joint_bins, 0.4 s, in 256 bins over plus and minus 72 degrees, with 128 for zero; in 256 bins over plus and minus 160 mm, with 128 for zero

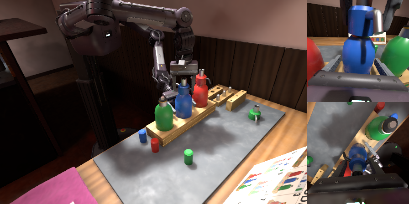R joints 107 26 -120 69 -74 22 30, 599 -213 207, 0 0 -100, -98 -21 0, 68. L joints 60 0 -115 59 28 -20 -101, 603 -215 103, 71 -68 -21, -69 -72 0, 104. Torso joints 783. Base. Camera 745 -907 585, -34 78 -53, 93 35 -8

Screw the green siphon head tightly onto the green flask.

140 126 123 130 124 138 128 157 132 145 123 158 136 118 119 241 128 128 128 128
